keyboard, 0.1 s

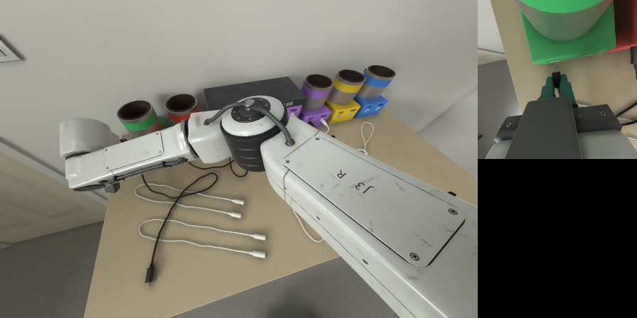R -331 449 302, -10 92 37, 97 0 26, 16. Base. Head -14 54. Camera 498, 0 81 58, 100 0 0

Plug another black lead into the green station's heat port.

> w3 x16
